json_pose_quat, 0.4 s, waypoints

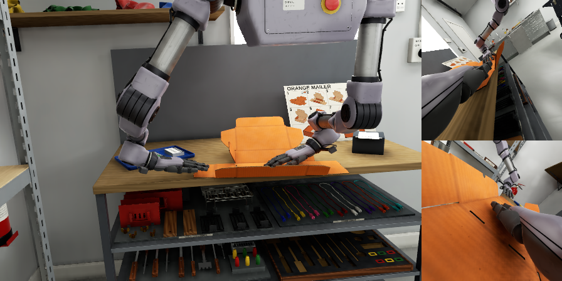R 297 -90 760, -5 29 -96, -8 95 29, 28, tips 56 104 74, 30 142 98, 5 154 102, -20 144 98, -44 122 85. L 262 310 778, 7 -41 -91, -17 89 -41, 26, tips 55 -104 74, 30 -139 102, 5 -151 106, -20 -142 101, -44 -122 85. Base. Camera -893 311 1214, 97 -8 -23, -10 -99 -4
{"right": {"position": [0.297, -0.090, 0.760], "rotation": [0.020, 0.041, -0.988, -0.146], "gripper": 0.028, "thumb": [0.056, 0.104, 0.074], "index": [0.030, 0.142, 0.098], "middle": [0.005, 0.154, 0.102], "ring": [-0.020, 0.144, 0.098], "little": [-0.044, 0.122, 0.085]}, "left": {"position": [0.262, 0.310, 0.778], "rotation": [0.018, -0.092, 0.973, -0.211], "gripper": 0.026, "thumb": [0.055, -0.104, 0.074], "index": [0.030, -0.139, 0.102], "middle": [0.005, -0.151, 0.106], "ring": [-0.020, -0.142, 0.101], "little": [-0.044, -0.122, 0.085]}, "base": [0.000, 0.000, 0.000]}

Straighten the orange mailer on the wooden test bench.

{"right": {"position": [0.297, -0.090, 0.752], "rotation": [0.031, 0.046, -0.993, -0.102], "gripper": 0.012, "thumb": [0.054, 0.105, 0.074], "index": [0.029, 0.139, 0.101], "middle": [0.005, 0.131, 0.120], "ring": [-0.019, 0.134, 0.108], "little": [-0.044, 0.121, 0.086]}, "left": {"position": [0.300, 0.304, 0.762], "rotation": [0.011, -0.087, 0.988, -0.127], "index": [0.030, -0.141, 0.101], "middle": [0.005, -0.154, 0.102], "ring": [-0.020, -0.145, 0.097], "little": [-0.044, -0.122, 0.086]}}
